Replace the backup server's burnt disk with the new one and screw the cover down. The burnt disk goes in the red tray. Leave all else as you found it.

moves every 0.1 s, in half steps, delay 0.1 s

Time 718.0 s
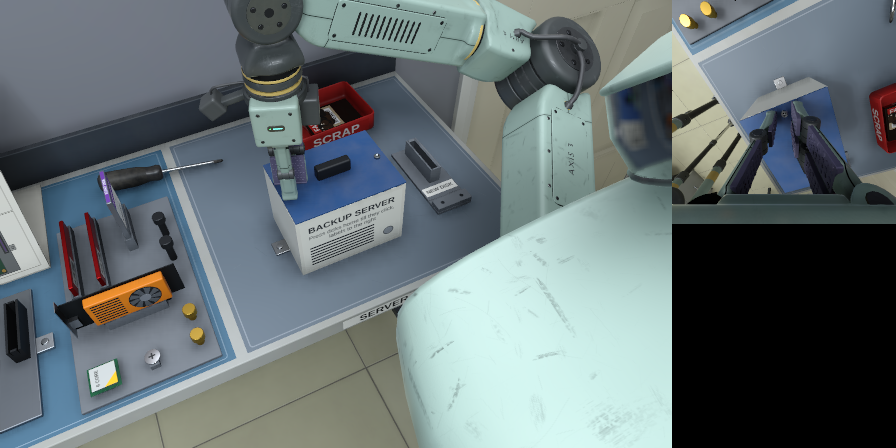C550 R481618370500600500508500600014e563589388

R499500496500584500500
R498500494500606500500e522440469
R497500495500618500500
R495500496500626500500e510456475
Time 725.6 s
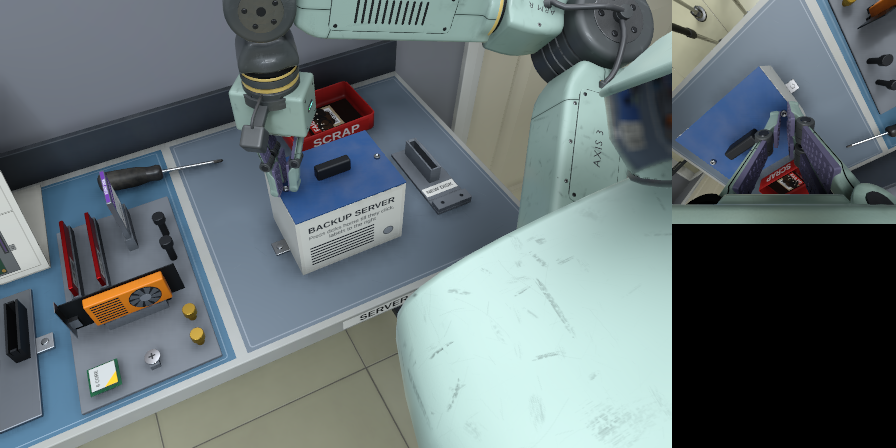C550 R480618372500600500409500541008e568577382

R504502495500622500500e512466475
R502502496499576498500
R501502497500532500500
R500502500
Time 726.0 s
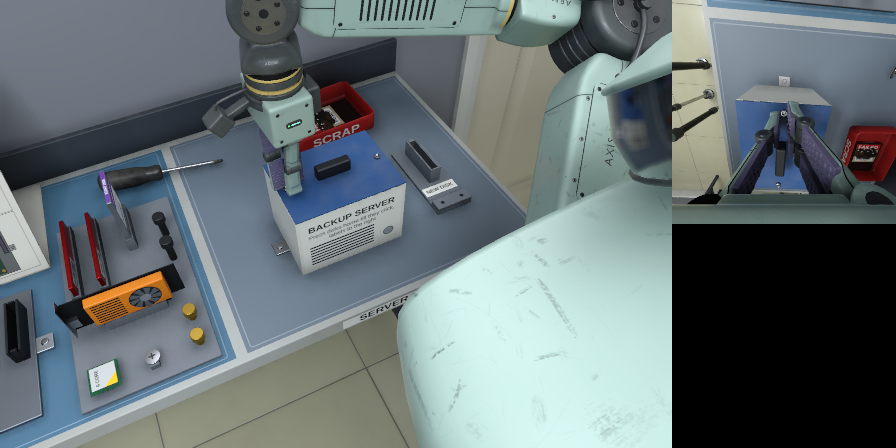C550 R481618371500600500457500590008e570572378

R500502500500500500500
R500502500500500500510
hold
R500502500500498500500
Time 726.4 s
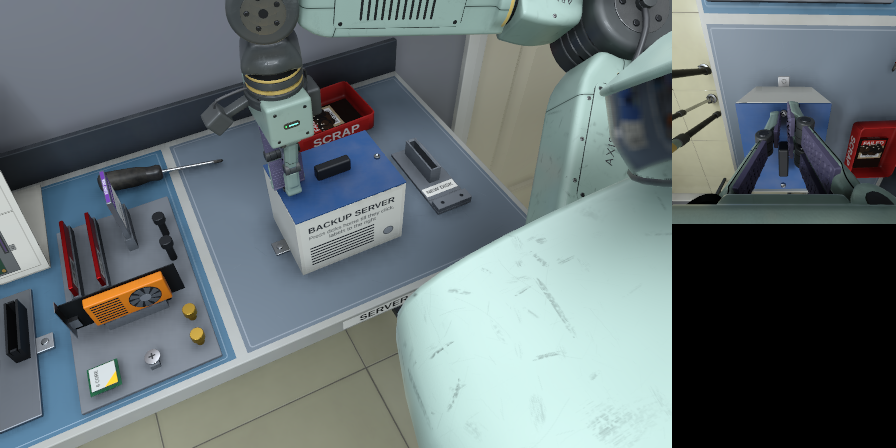C550 R481618371500600500457500591008e570572378

hold
R498504501
hold
R498500501
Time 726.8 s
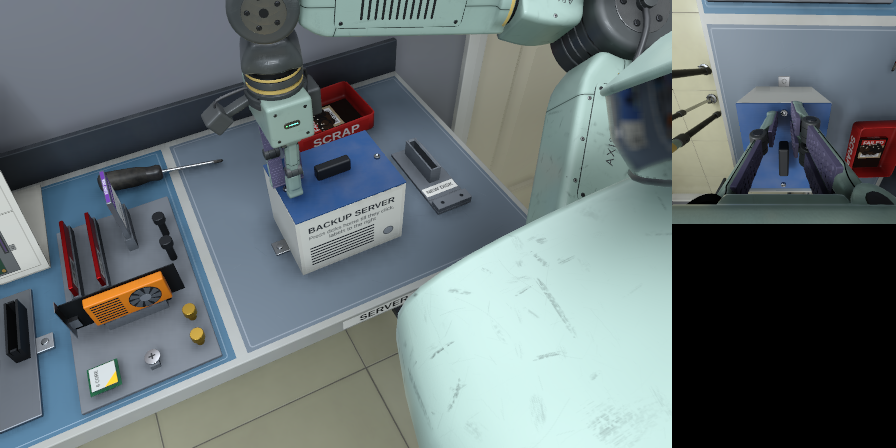C550 R481618371500600500457500590017e570572378

R500486500
R502464499500496500500
R510438493500484500500
R523426485500466500540
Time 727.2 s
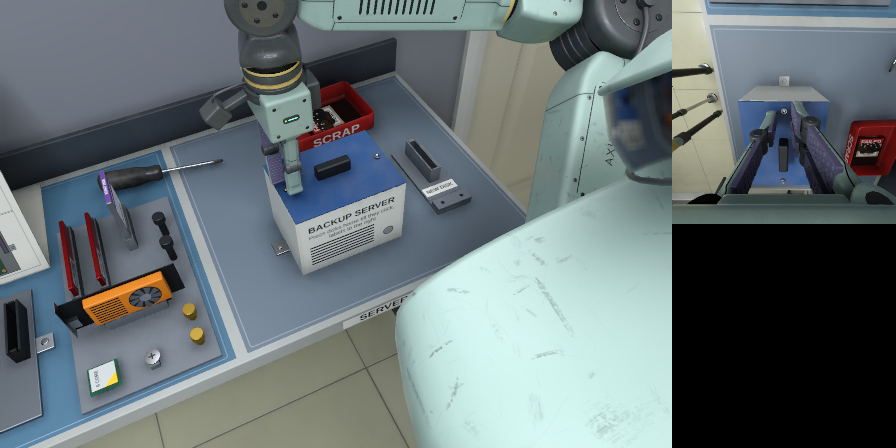C550 R481614371500600500456500590018e569570377

R548436468500434500540
R570454454500404500540
R581474449499388498540e530560524
R581484449499384498540e540542507
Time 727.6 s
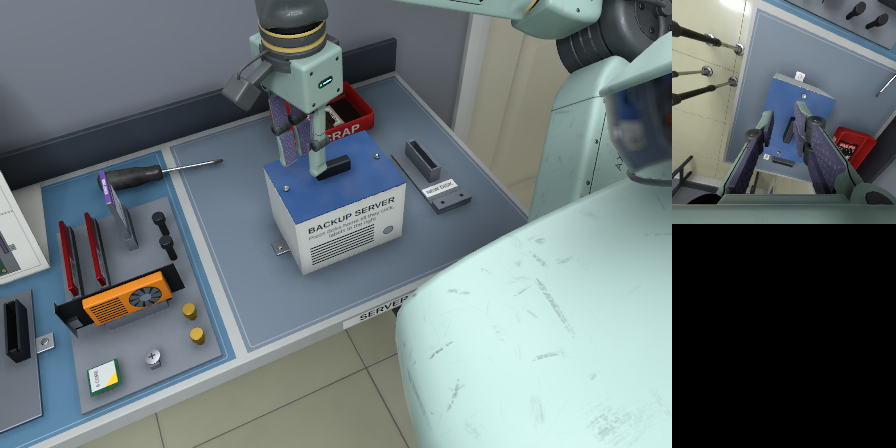C550 R492602364499600501417499556034e574578380

R580488447499386498540e552518488
R579486448501392497540e563498468
R567488456501408497540e552500473
R550492467499428498540e532508486
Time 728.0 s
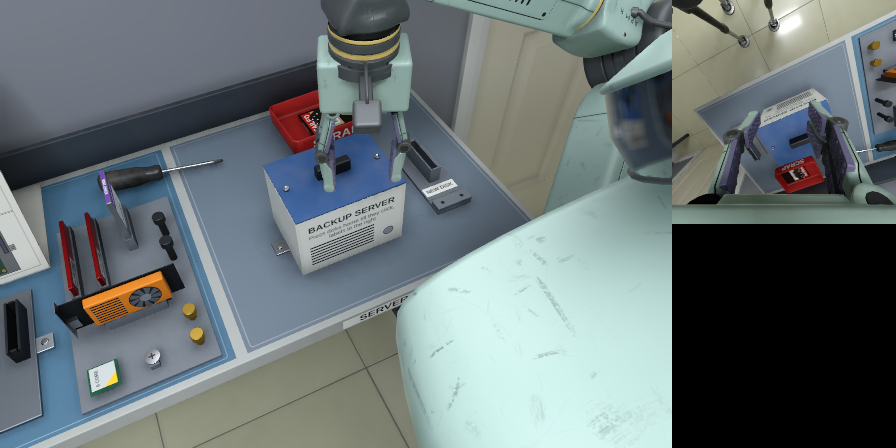C550 R509598353499600501403499476074e586580376

R528496481499456498540e515510497
R512500492499482498538e503502498
hold
hold
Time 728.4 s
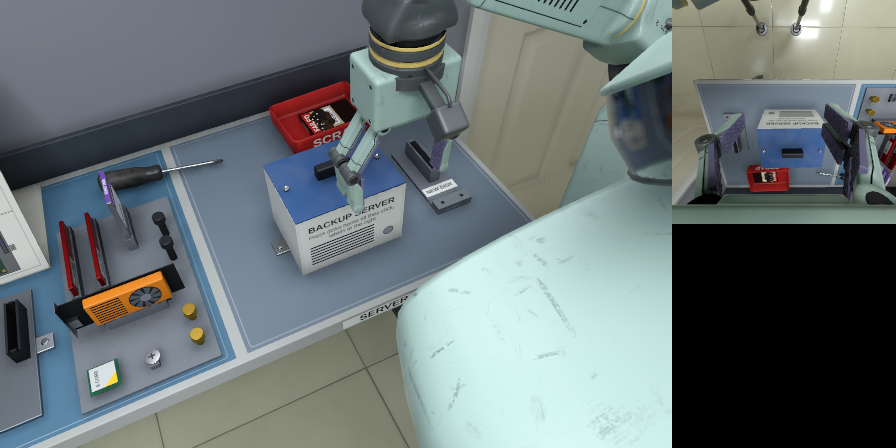C550 R513598350500600501410500457109e588581375

hold
hold
hold
hold
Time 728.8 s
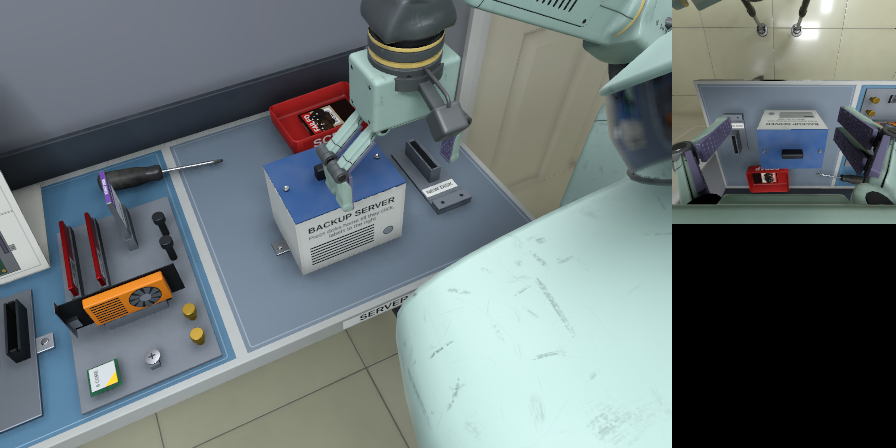C550 R513598350500600500409500458120e588581375

hold
hold
hold
hold
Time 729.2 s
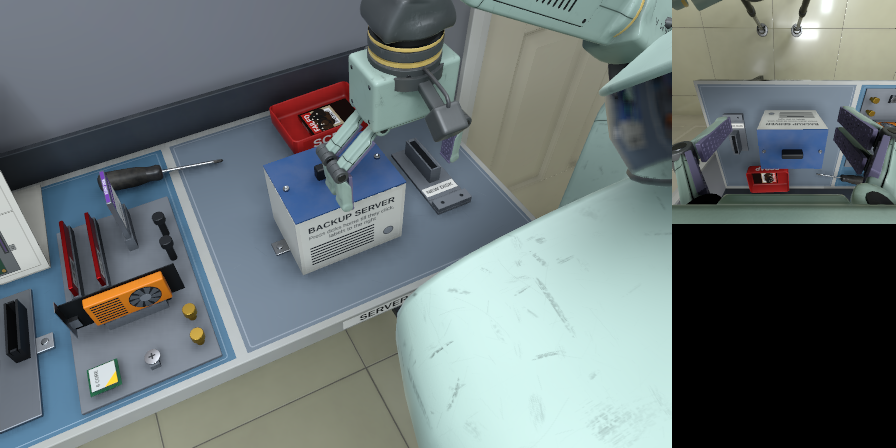C550 R513598350500600500409500458120e588581375

hold
hold
hold
hold
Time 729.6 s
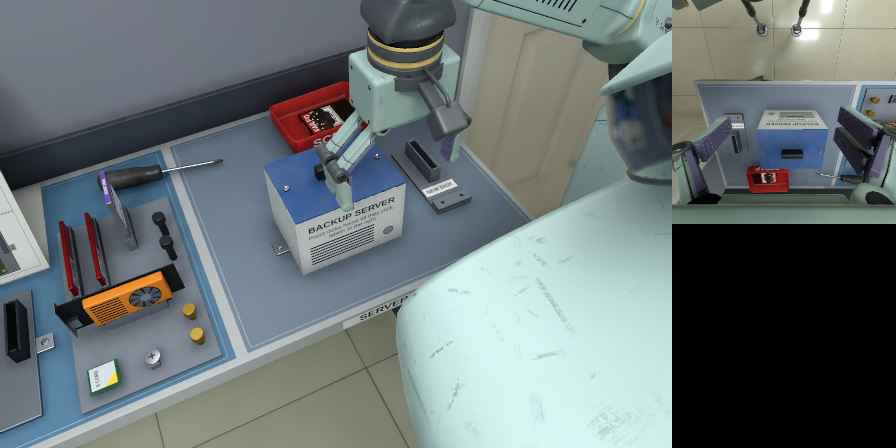C550 R513598350500600500409500458120e588581375

done
